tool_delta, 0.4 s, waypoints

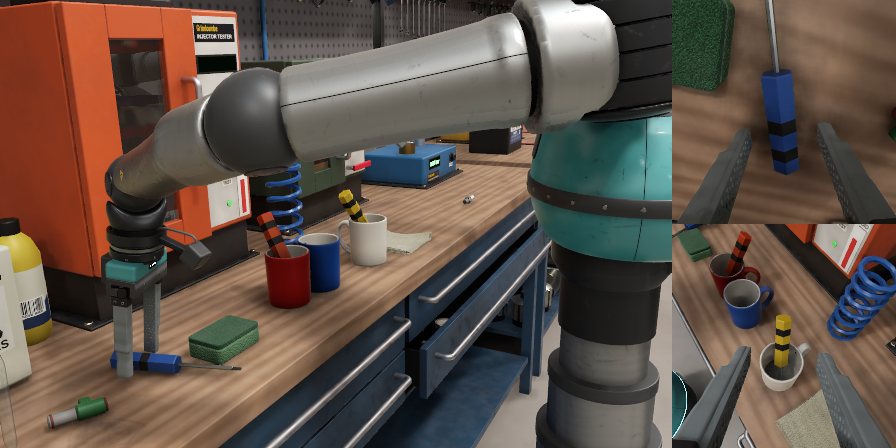R 100 152 1144, -66 71 -25, -36 -1 93, 56. L -267 363 727, -12 99 4, -21 1 -98, 56. Camera 384, -1 26 96, 100 4 0

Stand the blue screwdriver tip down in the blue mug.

R500500500 L499500503500500500479
